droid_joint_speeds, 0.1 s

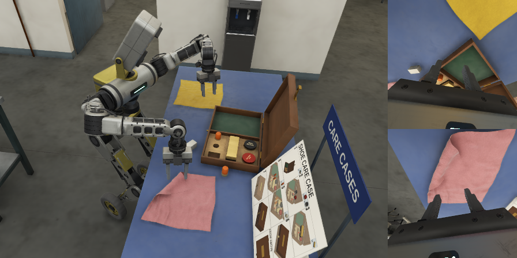R joints 122 35 -121 83 101 -85 91, 535 -259 114, 15 -22 -96, 77 63 -2, 57. L joints 123 67 -95 122 110 -94 23, 365 244 162, 17 -11 -98, 56 83 1, 50. Torso joints 280. Base. Camera 992 -864 1037, -40 63 -66, 83 56 3

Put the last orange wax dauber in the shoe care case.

[-0.31, -0.44, -0.02, -0.88, 0.03, -0.11, 0.62, 0.48, 0.00, -0.01, 0.00, -0.01, 0.00, 0.00, 0.00, 0.54, 0.000, 0.000, 0.000, 0.00]
